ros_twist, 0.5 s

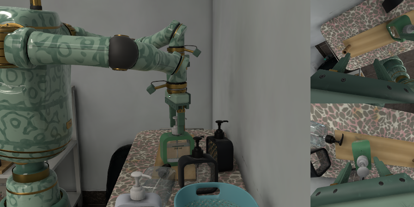R 520 10 895, -1 2 -100, -36 93 2, 66. L 518 221 992, 0 0 -100, -59 -81 0, 70. Base. Camera 553 -1241 1260, -8 97 -22, 100 8 -3

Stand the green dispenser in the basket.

right_twist: {linear: {x: -0.002, y: 0.000, z: -0.016}, angular: {x: 0.00, y: 0.00, z: 0.00}}
right_gripper: {position: 0.026}
left_twist: {linear: {x: 0.000, y: 0.000, z: 0.000}, angular: {x: 0.00, y: 0.00, z: 0.00}}
left_gripper: {position: 0.070}
cmd_vel: {linear: {x: 0.000, y: 0.000}, angular: {z: 0.000}}
